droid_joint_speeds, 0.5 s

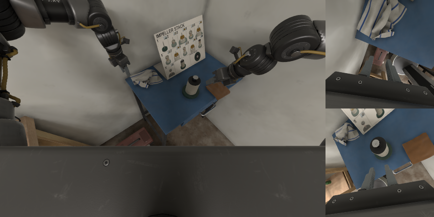R joints 105 53 -105 130 -60 -12 -31, 491 -244 1019, 37 28 -89, 31 -94 -17, 29. L joints 107 24 -120 87 -63 16 -71, 598 212 982, 5 -7 -100, -70 -72 1, 36. Torso joints 764. Base. Head 0 62. Camera 115 0 1441, 47 0 -88, 0 -100 0

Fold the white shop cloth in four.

[-0.07, -0.56, 0.05, -0.27, 0.00, 0.05, -0.33, 0.74, 0.00, 0.00, 0.00, 0.00, 0.00, 0.00, 0.00, 0.68, 0.000, 0.000, 0.000, 0.000, 0.00, 0.00]
